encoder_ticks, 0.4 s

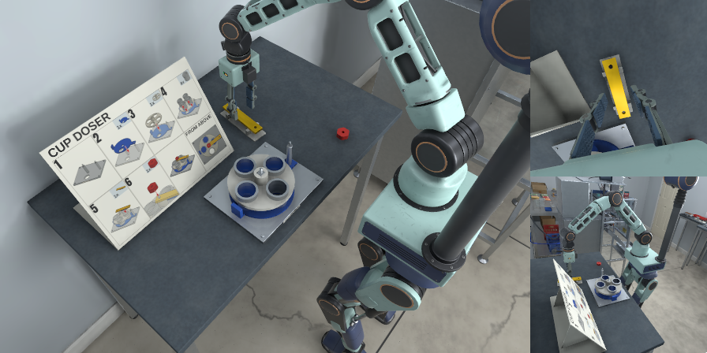R joints 10 42 20 88 -17 53 21, 584 30 71, 0 0 -100, -11 -99 0, 53. Torso joints 411. Base. Camera -51 682 959, 38 -45 -81, -77 -64 0
2165,2521,2273,3050,1859,2652,2292,53,411,0,0,2048

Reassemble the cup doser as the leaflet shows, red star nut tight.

2161,2531,2269,3054,1855,2637,2295,53,411,0,0,2048
